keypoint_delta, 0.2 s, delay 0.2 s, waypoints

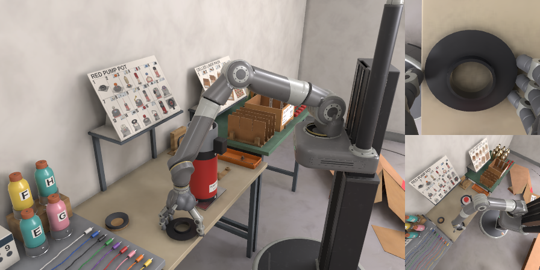R -90 907 1069, -1 100 0, -91 -1 41, 136, tips 0 -84 176, 30 69 178, 0 75 178, -30 69 178. Base. Camera 930, 0 42 91, 100 1 0

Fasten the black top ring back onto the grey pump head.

R500500500479500509521500490t500527502i500488501m500485502r500488501 B500500500
